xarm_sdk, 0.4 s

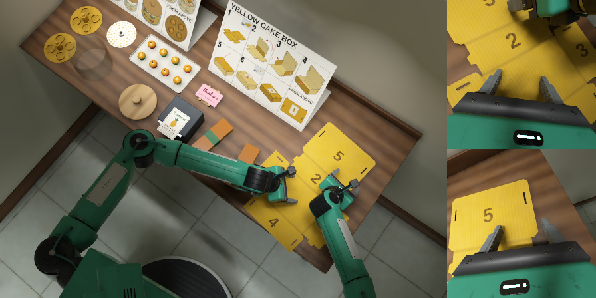R 733 -363 19, 70 -16 -70, -30 -95 -8, 81. L 626 -215 17, 33 -50 -80, -84 -55 0, 79. Base. Camera 201 -279 1670, 25 19 -95, 49 -87 -5
right.set_servo_cartesian([733.3, -363.1, 19.1, -173.4, -45.2, -22.2])
right.set_gripper_position(627)
left.set_servo_cartesian([626.3, -215.0, 16.9, -180.0, -36.6, -56.8])
left.set_gripper_position(609)
base.move(0.0, 0.0, 0.0)

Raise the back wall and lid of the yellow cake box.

right.set_servo_cartesian([739.6, -350.5, 21.7, -170.3, -43.9, -23.3])
right.set_gripper_position(617)
left.set_servo_cartesian([624.9, -215.8, 0.3, -180.1, -35.0, -57.6])
left.set_gripper_position(610)
base.move(-0.1, -0.1, 0.0)
